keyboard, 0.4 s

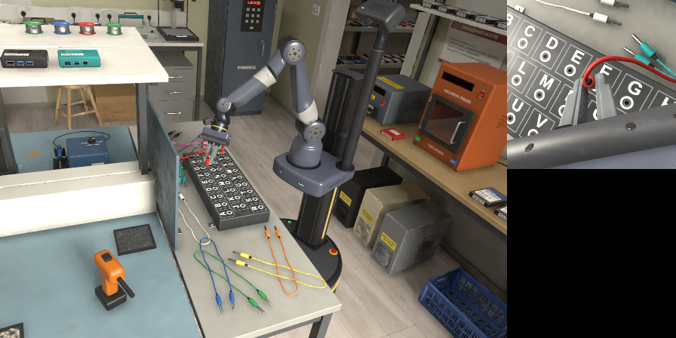R -87 807 1362, -21 82 -54, -93 0 38, 12. Base. Camera 924, 6 52 85, 99 -12 0

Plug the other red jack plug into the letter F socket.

> f7 s1 i1 x12
